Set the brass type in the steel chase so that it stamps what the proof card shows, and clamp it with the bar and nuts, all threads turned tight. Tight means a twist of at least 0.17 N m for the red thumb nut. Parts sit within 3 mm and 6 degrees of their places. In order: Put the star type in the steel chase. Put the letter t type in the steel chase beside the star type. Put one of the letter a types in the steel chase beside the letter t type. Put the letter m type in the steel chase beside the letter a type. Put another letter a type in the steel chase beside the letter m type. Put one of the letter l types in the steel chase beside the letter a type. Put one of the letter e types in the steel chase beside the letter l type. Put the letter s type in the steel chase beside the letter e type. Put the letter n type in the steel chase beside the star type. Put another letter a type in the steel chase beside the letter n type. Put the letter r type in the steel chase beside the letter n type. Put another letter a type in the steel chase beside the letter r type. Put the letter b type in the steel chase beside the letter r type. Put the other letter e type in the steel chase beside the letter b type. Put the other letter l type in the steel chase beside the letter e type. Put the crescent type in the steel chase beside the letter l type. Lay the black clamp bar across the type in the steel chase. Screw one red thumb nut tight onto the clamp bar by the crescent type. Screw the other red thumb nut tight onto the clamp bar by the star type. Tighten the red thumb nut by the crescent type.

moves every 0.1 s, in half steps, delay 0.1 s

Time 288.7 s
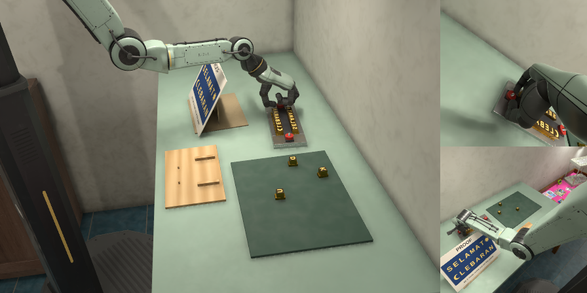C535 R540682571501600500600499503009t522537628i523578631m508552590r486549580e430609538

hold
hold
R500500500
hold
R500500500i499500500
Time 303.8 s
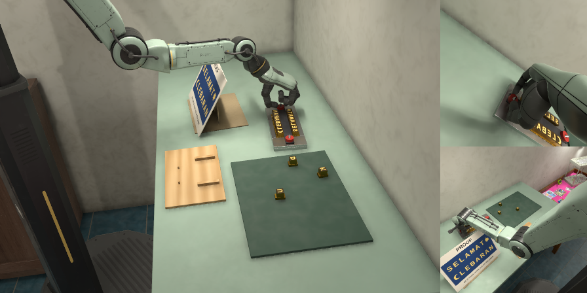C535 R542682570500600501600500503008t519536629i524573631m508553580r486551571e431608538

R500504500498536500500t507515493i502486492m500500498r500500498
R500504500500536500500
R500504500500536500500t507516492i502485492
R500502498500538500500
R498504498500538500500t508518492i503484492m500500499r500501499
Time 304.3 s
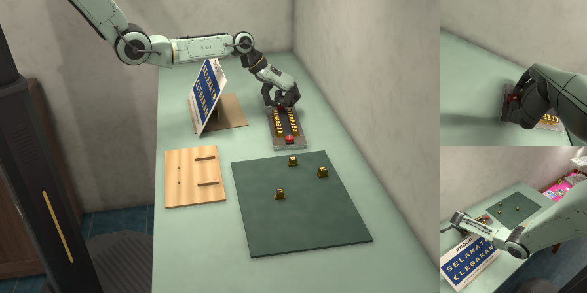C535 R541682570501600500596500471008t518536629i524574631m508553578r486551569e433607542

R498504498498538500500
R498504498498532502500
R500504498500518502500i503484491m500501498r500500499
hold
hold
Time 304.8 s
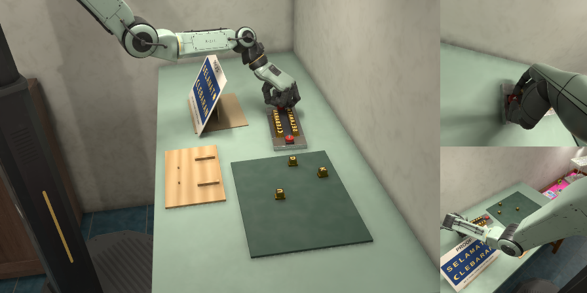C535 R541682570500600500586500449008t518536629i524574631m508554576r486551568e437604546

R500500500500500500500t509517492i503485492
hold
hold
hold
Rt506512495i501490495
R500502500500504500500t501503499i500497499
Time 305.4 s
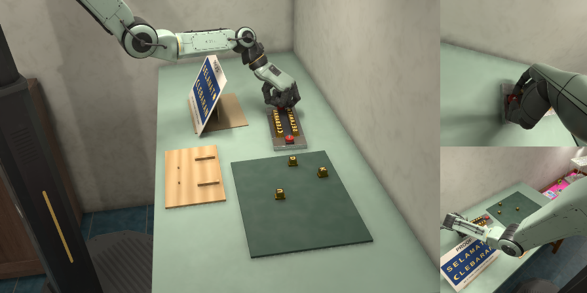C535 R541682570500600500587500450009t519536629i524573631m508554575r486551568e437604546

R500504500t500499500i500501500
hold
Rt500498500i500502500
hold
Rt500495500i499504500
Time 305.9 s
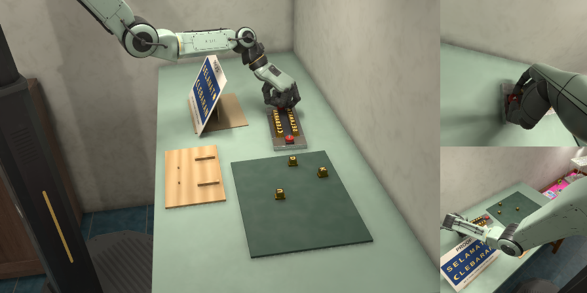C535 R541683570500600500586500449011t518535629i524575631m508554575r486551568e437603546

R500500500
Rt500498500i500504500
Rt500501500
hold
Rt502501500i500501500m500499505r500498504
Rt503501500i499500500m500498509r500497507
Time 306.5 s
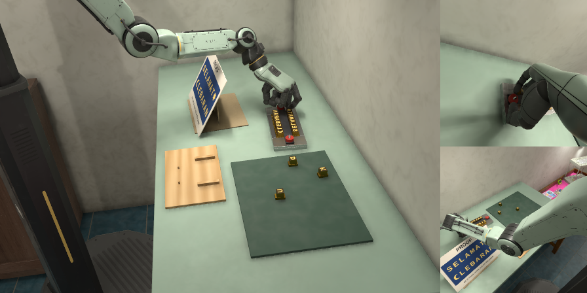C535 R541683570500600500586500449016t518532629i524580631m508554576r486551568e437603546

Rm500498509r500497508
Rt502501500m499499508r500499507
hold
hold
R500484500t500499500i500501499r500500501
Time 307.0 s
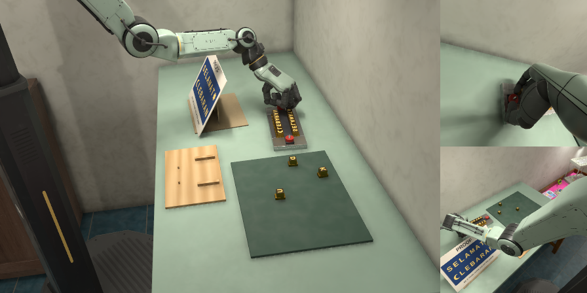C535 R541683570500600500586500449014t522533629i523580631m508552588r487548578e437603546

R500470496500498500500m500501501r500500501
R499464476500488500500
R500468454500478500500m500500501r500500501
R501476434500468500500
R502484422500460500500
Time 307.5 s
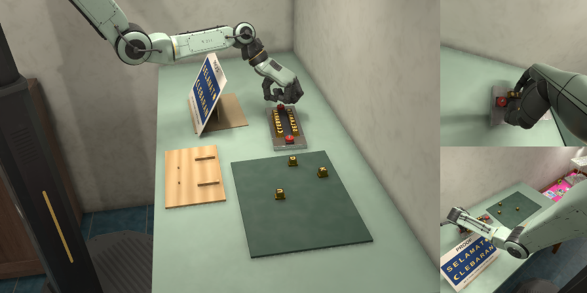C535 R542675563500600500591500459015t522532629i523581630m508552589r487548579e433607542

R500492420500460500500
R500498424500462500500
R502500426500462500500t501499500
R502500426500462500500
R502500426500462500500
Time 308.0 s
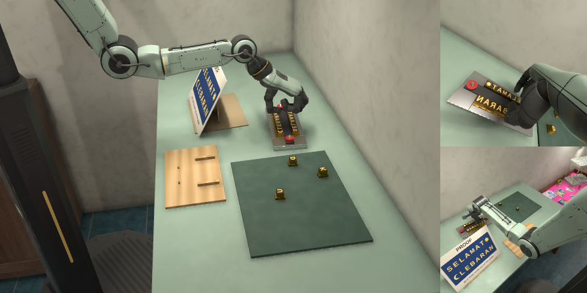C535 R542673542500600500600500496016t522532629i523581630m508552589r487548580e427611530

R501502428500464500500
R501504430500464500500
R501508438500468500500
R500514448500474500500
R500518464500482500500
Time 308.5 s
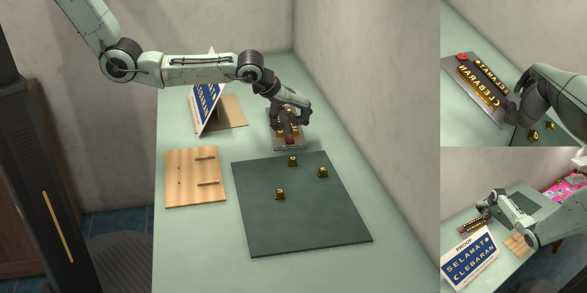C535 R543675523500600500596500529016t523531629i523581630m508552589r487548580e430609521

R499520482500490500500
R498516496
R500508500
hold
hold
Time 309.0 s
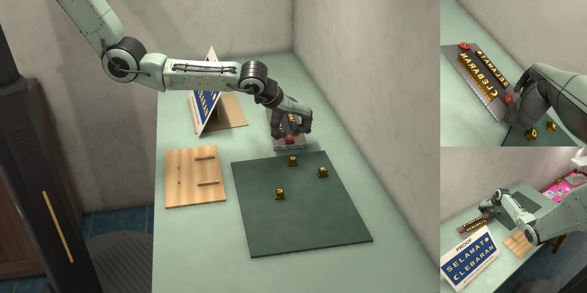C535 R543679520500600500594500535016t523531629i523581630m508552589r487548580e433608518

R500498500
R500504502t500501500
R498512506t500504499i500497499m500500499r500500499
R498516508t500501500i500499500m500500501r500501500
R498516508t500503499i501497499m500500499r500500499
R498512506t500499501i500500501m500500501r500500501
Rt500501500i500498500m500501500r500499500
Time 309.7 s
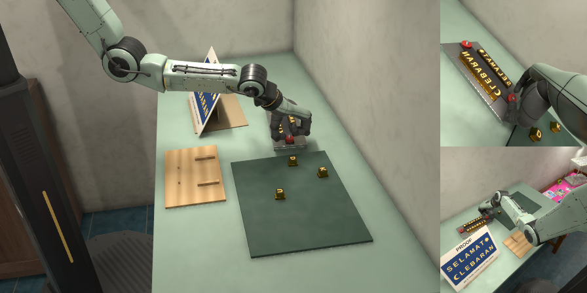C535 R543682521500600500594500535013t523534628i523579630m508552589r486549579e433608518

R500502502t499499501i499501501m500500501r500500501
Rt500501500i500499500
Rt500504500i501496500
Rt500505500
Rt499500500i500495500
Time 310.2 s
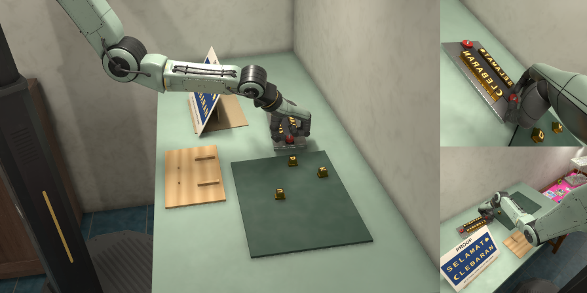C535 R543682522500600500594500535010t522535629i524577630m508552590r486548580e433608518

R500500500t500499500i500495501
Rt500502498i500498499m500500499r500500499
R500502500t501503498i501498498m500500497r500500497
Rt501507498i501496497
Ri501494498m500500497r500500497
